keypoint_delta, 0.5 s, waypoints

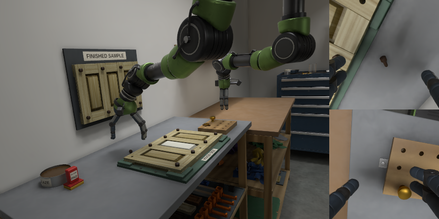R 298 228 1147, -1 100 0, -32 -1 -95, 73, tips 0 -46 145, 12 45 147, -12 45 147. L -166 253 835, -2 100 0, -99 -2 17, 110, tips 0 64 146, 12 -63 147, -12 -63 147. Base. Camera 320, -2 19 98, 100 9 0

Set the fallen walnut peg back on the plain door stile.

R500500500501500504499500496t500500500i500500500m500500500 L502510500539501492459499506t500479499i500522499m500522499 B500500500
